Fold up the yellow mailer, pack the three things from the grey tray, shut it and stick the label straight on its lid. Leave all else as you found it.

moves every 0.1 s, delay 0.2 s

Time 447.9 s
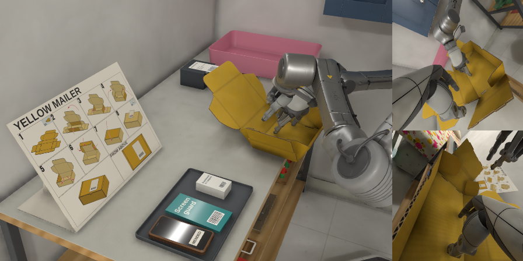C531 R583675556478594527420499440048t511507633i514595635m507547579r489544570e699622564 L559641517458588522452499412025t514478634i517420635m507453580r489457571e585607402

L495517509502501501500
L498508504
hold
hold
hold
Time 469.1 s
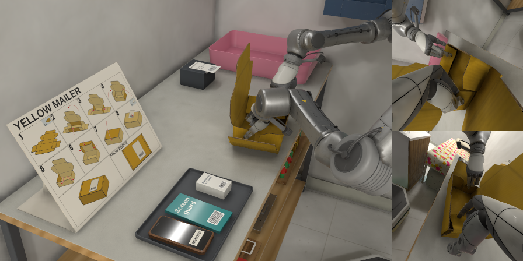C531 R582664575505600507438508422043t512510634i517591635m507547580r489544571e679597602 L547667529454586522458500409000t517458634i518446635m507451568r489453560e590614416

R490502499502486499500i499495500 Lt499471487
R490502500502486499500t500502500i499495500 Lt499471487
R491501500502487499500t500502500i499501500 Lt499471487
R491501499502487499500t500502500i500502500 Lt499471487
R491501499501486499500t500502500 Lt499471487
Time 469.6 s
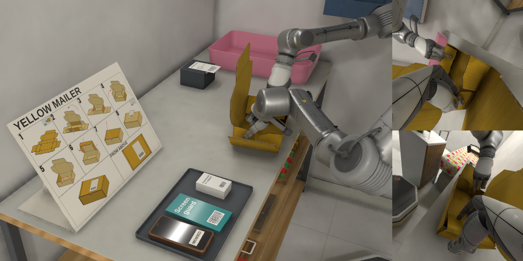C531 R577665575505599511456512411037t512513634i516585635m507547580r489544571e668593602 L547667529454586522458500409000t517458634i518446635m507451568r489453560e590614416

R492501500501488499500t500502500 Lt499471487
R495502501502494499500t500503500 Lt499471487
R500503502 Lt499471487
R502503503t500503500 Lt499471487
R502503503501500500500 Lt499471487
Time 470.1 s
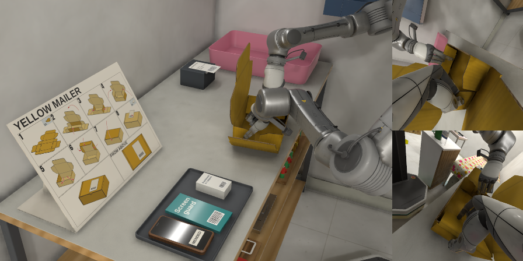C531 R574666575504599514471515405035t513517634i516588635m507547580r489544571e660591600 L547667529454586522458500409000t517458634i518446635m507451568r489453560e590614416

R502503503t500502500 Lt499471487
R502503503500500500500t500502500i500499500 Lt498471487
R502502503499500500500t500502500i500499500 Lt498471487
R502501504498500501500t500502500i500499500 Lt498471487
R502500504496500502500t500502500i500499500 Lt498471487
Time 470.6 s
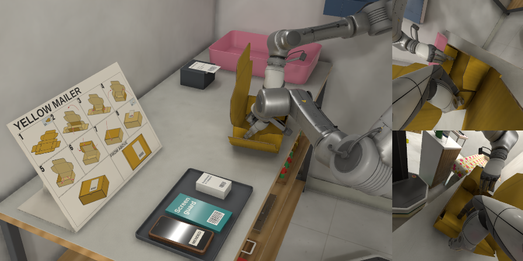C531 R575667576504599514471514405032t513519634i516589635m507547580r489544571e660591600 L547667529455586522458500409000t517458634i518446635m507451568r489453560e590614416

R502499505495500502500t500502500i500499500 Lt498471487
R502499505494500502500t500502500i501500500 Lt498471487
R502499504493500502500t500502500 Lt498471487i507533481
R502498504492500502500t500502500 Lt498471487
R503499504493500502500t500502500i500499500 Lt498471487
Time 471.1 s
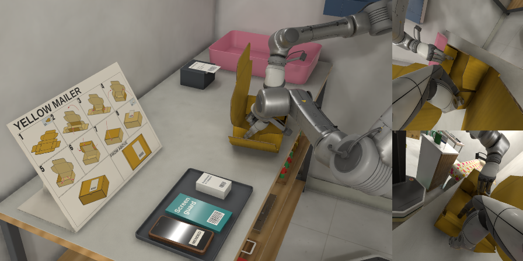C531 R575667578501600504471504404031t514522634i516592635m507547581r489544571e662592601 L547667529455586522458501409000t517458634i518446635m507451568r489453560e590614416

Rt501502500i500499500 Lt498471487
R502500501i500499500 Lt498471487
Rt500502500 Lt498471487
Rt500502500 Lt498471487
Lt498471487
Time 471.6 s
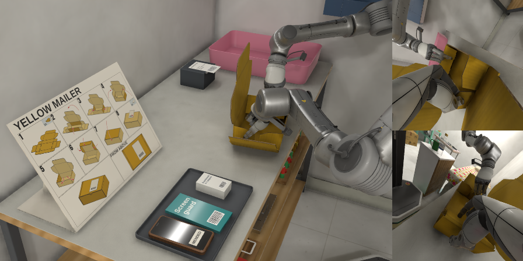C531 R575667579499600498471498404029t514526634i516594635m507548581r489544571e663592601 L547667529455586522458501409000t517458634i518446635m507451568r489453560e590614417

Rt500502500 Lt498471487
Rt500502500 Lt498471487
Rt500502500 Lt498471487
Rt500502500 Lt498472487
R499499497504500499500t500503500 Lt498472487
R497498492508500497500 Lt498472487
R496496489510500497500t500503500i500499500 Lt498471487
R495495488511499497500t500502499i500496500 Lt498471487
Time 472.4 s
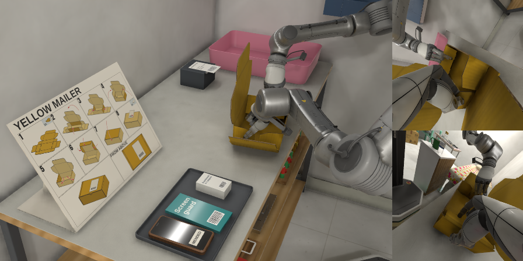C531 R575666578502600505471505404025t515529635i516593635m507547580r489544571e662591601 L547667529455586522458500409000t517459634i518446635m507451568r489453560e590614417

R497497492508499498500t501509497i501491500m500500498r500500498 Lt498471487
R499499497t501513497i500490500m500500497r500500497 Lt498471487
R501501501t501515497i500492500m500500496r500500497 Lt498471487
R501502501501500500500t501516497i500492500m500500497r500501497 Lt498471487
R500502501t502516496i501491499m500500497 Lt498471487
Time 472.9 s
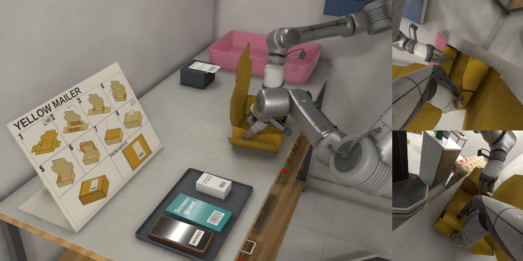C531 R574666577504599514472514405020t515530634i516586635m507547577r489544568e660591601 L547667529454586522458500409000t517459634i518446635m507451568r489453560e590614416

R500502501t501516496i501489499r500501498 Lt498471487
R500502501t501517495i501489498m500500498 Lt498471487
R501502501499500500500t501517495i501489498m500500498r500500499 Lt498471487
R501502501498500500500t501518494i501489498r500500499 Lt498471487
R501502501497500501500t501518494i501490498 Lt498471487
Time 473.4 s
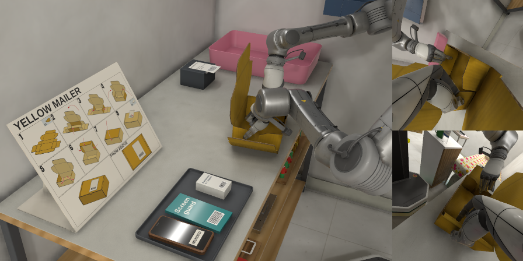C531 R574667578504599514472515405009t517537633i517578634m507547574r489545566e660591601 L547667529454586522458500409000t517459634i518446635m507451568r489453560e590614416

R502501501495500502500t501518494i501489498m500500499r500500499 Lt498471487
R502500502494500502500t501517494i501489498r500500499 Lt498471487
R502500502493500502500t500517494i501487497m500501499r500500498 Lt498471487
R502499503492500502500t500517494i501484496m500501499 Lt498471487
R502499503492500502500t500518493i502483495m500500499r500501499 Lt498471487
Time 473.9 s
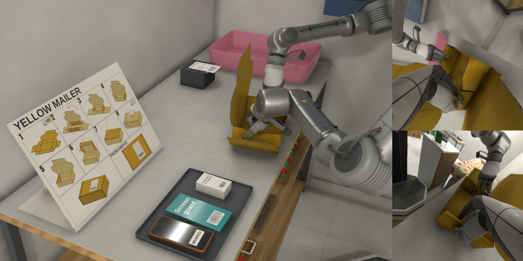C531 R575667580501600505472505404001t518544632i517575634m507548572r489545563e661591601 L547667529454586522458500409000t517459634i518446635m507451568r489453560e590614416

R502498503492500503500t500519493i503480495m500500499 Lt498471487i507534481
R502498502495500502500t500519492i503479494m500500499r500501499 Lt498471487
R501498501t500519492i503477493m500500499 Lt498471487
Rt500520491i503475492m500500499 Lt498471487i507533481
Rt500521491i503474492m500500499 Lt498471487
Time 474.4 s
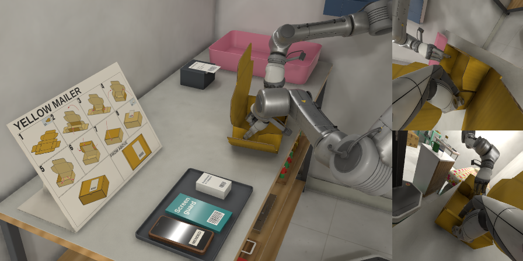C531 R575667581499600496472495404000t518547632i517576635m507548570r489546562e662591601 L547667529454586522458500409000t517459634i518447635m507451568r489453560e590614416

Rt500522490i503473491m500501499r500500499 Lt498471487
Rt500523489i503472490m500501499 Lt498471487
Rt500524489i503472490m500500499 Lt498471487
Rt500524489m500500499 Lt497471487
Rt500524488r500501499 Lt497471487
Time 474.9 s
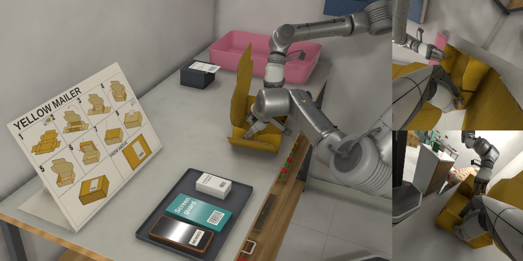C531 R575667581499600496472496404000t518547632i518572635m507549569r489546561e662591601 L547667529454586522458500409000t517459634i518447635m507451568r489453560e590614416

R502499500499500500500t500525488 Lt497471487
Rt500525488i502477491 Lt497471487
Rt500525488 Lt497471487
Rt500524488 Lt497471487
Rt499524487 Lt497471487
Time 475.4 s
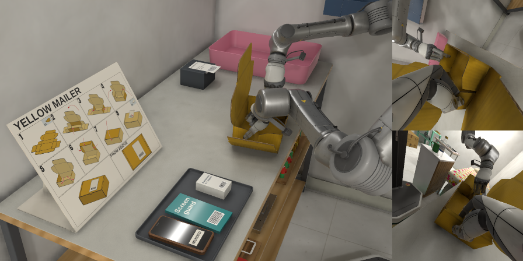C531 R575667581499600495472495404000t518548632i517568634m507550568r489547560e662591601 L547667529454586522458500409000t517459634i518447635m507451568r489453560e590614416

Rt499520490i503481492 Lt497471487
R501503499499501500500t498517492i503485494 Lt497471487
R501508499498502501500t497514494i502488496 Lt497471487
R501512500t497513495i501490497 Lt497470487
R501517500499501500500t501514494i500491497 Lt498470486
R501520500t501513495i501493498 Lt498470486
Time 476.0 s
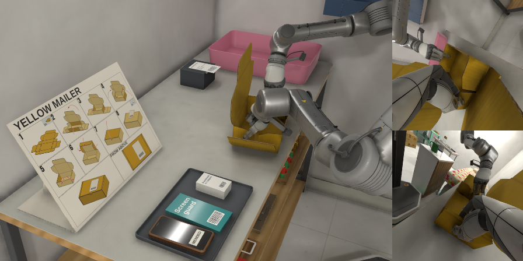C531 R575667581497600494471493405000t518546633i518567634m507550567r489547560e662592601 L547667529454586522458500409000t517459634i518447635m507451568r489453560e590614417

R502523501t501513495i501494498 Lt498470486
R502524502t501514495i500495498 Lt498470486
R503522502t501514495i500496499 Lt497470486
R503515503t501514495i500497499 Lt497470487
R503509503t501514495 Lt497470487
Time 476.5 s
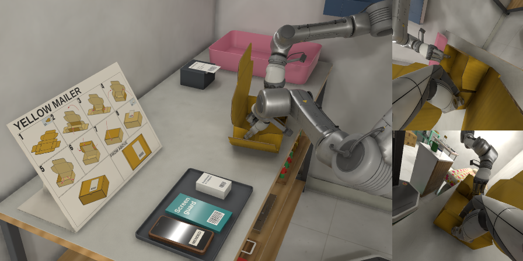C531 R575668580496600494471493404000t517543633i518565633m507550565r489547560e662592600 L548667529454586522458501409000t517459634i518447635m507451568r489453560e590614417

R503506502t501514495 Lt497471487
R503504501t501513495 Lt497471487
R502504501t501513495 Lt497470486
Rt501514495i500494498 Lt497470486
Rt501514495 Lt497470486
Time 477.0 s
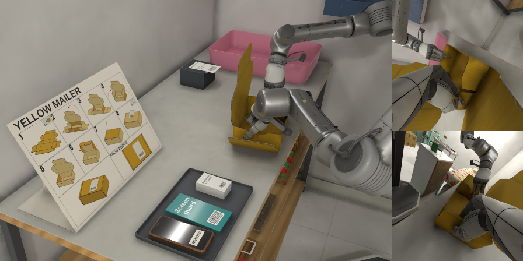C531 R575667581497600494471493405000t518545633i517567633m507550566r489547560e662592601 L547667529455586522458500409000t517459634i518447635m507451568r489453560e590614417

Rt501514495 Lt497471487
Rt501514495i501494499 Lt498477491i505525487
Rt501514495 Lt499492498i502509497
Rt501514495 Lt500501500i500499500
Rt501514495
Rt501514495
Rt501514495 Lt500500499i499500500
Rt501514495 Lt500502499i500498500
Rt501514495i501493498 Lt499506500i499492500m500501503r500501503
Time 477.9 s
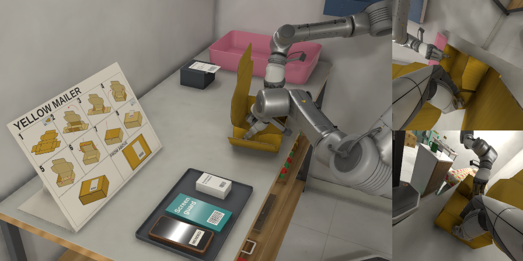C531 R575667581497600494471493405000t518545634i517567634m507550567r489547560e663592601 L547667529455587521458500409000t517462634i518444636m507451568r489453560e590614417

Rt501514495 Lt498510500i498484499m500500505r500503506
Rt501513495 Lt499507501i498488500m500501508r500503507
Rt501513495 Lt499502500i499494500m500500505r500502507
Rt501513495 Lt500499500m500499504
Rt501513495 Lt500497500i500501500m500500502r500500503
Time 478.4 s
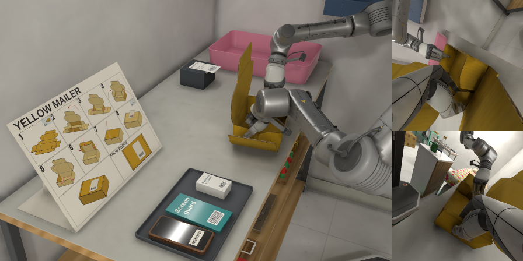C531 R575667581497600494471493405000t518545634i517567634m507550566r489547560e663592601 L547667529455587521458500409013t515471634i516430635m507452575r489457568e590614417

Rt501513495 Lm500500502
Rt500513495 Lm500500502
Rt500513495 Lm500500502
Rt500513495
Rt500513495 L500496500t500502500i500498500m500501501
Rt500513495 L502481499501498498500t499506500i500494500m500501501
Rt500513495 L504465498502496496500t499509500i500491500
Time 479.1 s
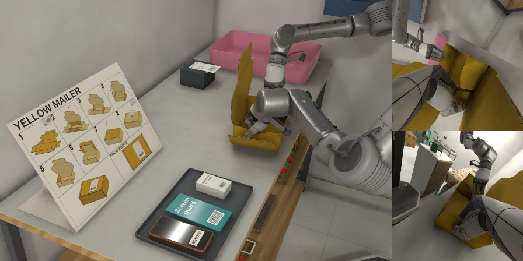C531 R575667581497600494471493405000t518545634i517567634m507550566r489547560e663592601 L547667529455587521458500409010t515468634i516431635m507452579r489457571e590614417

Rt500513495 L507460496503492494500t499510500i500490500
Rt500513495 L509466493505488492500
Rt500513495 L508477489506485490500
Rt500513495 L506486485506485489500
Rt500513495 L505492482507485489500
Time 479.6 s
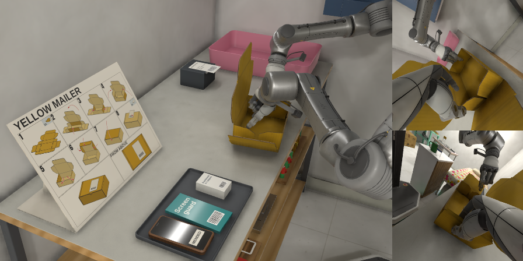C531 R575667581497600494471493405000t518545634i517567634m507550566r489547560e663592601 L551650526462590521474511404027t514479634i517419635m507453580r489457571e594615412

Rt500513495 L504495480507485490500
Rt500513495 L504497479506486490500
Rt500513495 L504497479506486490500e531510492
Rt500513495 L504497480506485490500e532509494
Rt500514495 L504497480506485490500e531508494
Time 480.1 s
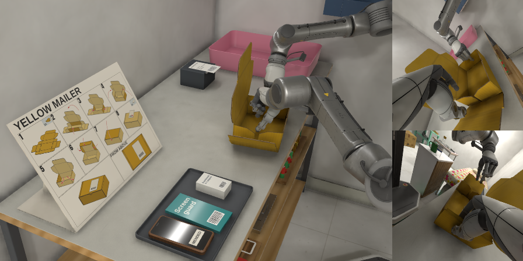C531 R575667581497600494471493405000t518545634i517567634m507550566r489547560e663592601 L553647516474594524503526403027t514480634i517419635m507453580r489457571e609620406

Rt500514495 L503497480506486491500e529506495
Rt500513495 L503497482505488492500
Rt500514495 L502498488503492494500
Rt500513495 L501498495502496497500
Rt500514495
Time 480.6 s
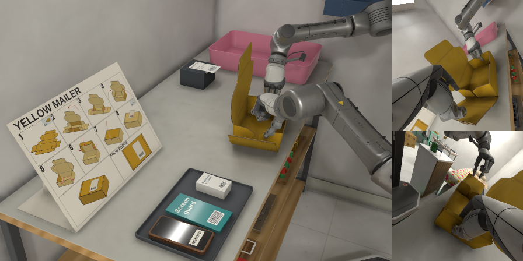C531 R575667581497600494471493405000t518545634i517567634m507550567r489547560e662592601 L555646507483594528530532410027t514480634i517419635m507453580r489457571e623623404

Rt500514495
Rt500514495
Rt500513495
Rt500513495 L500501497
Rt500513495 L496505485506498501500
Rt500513495 L491510470512496501500
Rt500513495 L489513462514495501500
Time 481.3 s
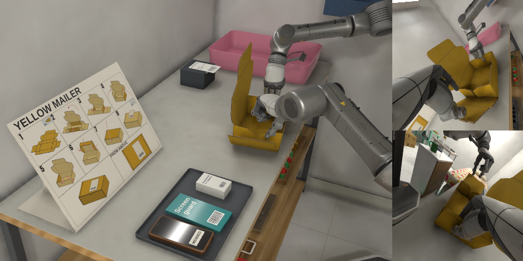C531 R575667581497600494471493405000t518545634i517567634m507550566r489547560e663592601 L555646506483594529530533411027t514480634i517419635m507453580r489457571e625623401

Rt500513495 L489515462513496501500
Rt500513495 L491523469510497501500
Rt500514495 L493529476505498500500
Rt500514495 L497526491
Rt500514495 L502516505500500500500
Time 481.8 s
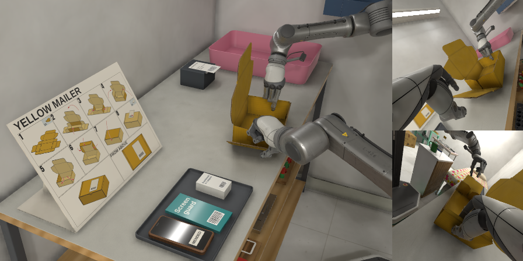C531 R575667581497600494471493405000t518545634i517567634m507550567r489547560e662592601 L550657488479585547536552422027t514480634i517419635m507453580r489457571e628616382

Rt500514495 L505501516500502500500
Rt499514495 L507490522499503500500e501508517
Rt499514495 L508485524499504500500i500499500e499509519
Rt499514495 L508485525499505500500
Rt499514495 L508486526499505500500
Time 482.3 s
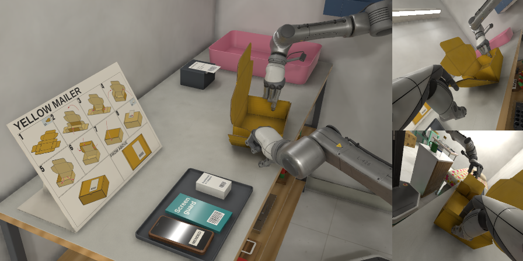C531 R575667581497600494471493405000t518545634i517567634m507550567r489547560e662592601 L551658494480586548534552421027t514480634i516419635m507453580r489457571e627618388

Rt499513495 L507488526499505500500
Rt499513495 L508490526500505500500
Rt499514495 L508492527500505500500
Rt499514495 L508496528499505499500
Rt499514495 L507497528500506500500
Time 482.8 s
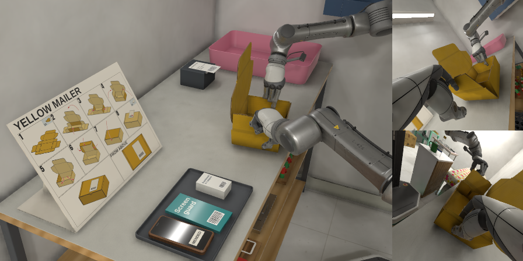C531 R575667581497600494471493405000t518545634i517567634m507550567r489547560e663592601 L555652508484586548526551418028t514480634i516418635m507453580r489457571e622621396

Rt499513495 L506498524502509500500
Rt499513495 L504499520504511501500
Rt499513495 L503503518505513501500e458486498
Rt499513495 L503507518504513500500i500499501e455483501
Rt499514495 L502510517501513499500
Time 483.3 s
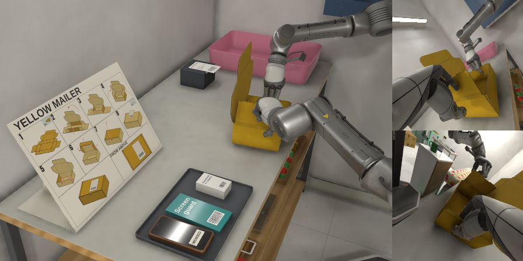C531 R575667581497600494470493405000t518545634i517567634m507549566r489547560e663592601 L558652522492584554511554417027t514480634i516420635m507453580r489457571e608618400

Rt499514494 L501513515498513500500i500497501
Rt499514494 L500512511493511500500i500497500
Rt499514495 L500509509488509501500i500497500
Rt499514495 L501508508485508501500i500497500
Rt499514495 L500508507484508502500
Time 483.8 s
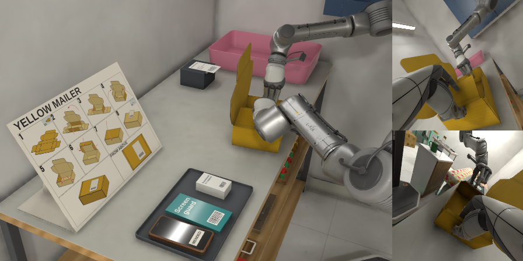C531 R575667581497600494471493405000t518545634i517567634m507550567r489547560e663592601 L559657528502586550495550414028t514480634i516419636m507453580r489457571e589610404

Rt499514495 L500507507484508502500
Rt499514495 L500506506484507503500
Rt499514495 L500505506484507503500
Rt499514494 L500505505483506504500i500501500
Rt499514494 L500505505483506504500
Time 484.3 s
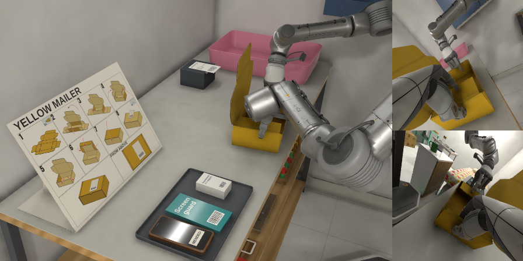C531 R575667581497600494471493405000t518545634i517567634m507550567r489547560e663592601 L559662530504598521480521404030t513481634i516416636m507453580r489457571e579606415

Rt499514495 L500506504484505504500
Rt499514495 L500506504485504504500i500501500
Rt499514495 L500506503486504505500
Rt499514495 L501504502490503504500t501498500i500501500
Rt499514495 L501502501495501502500i500501500
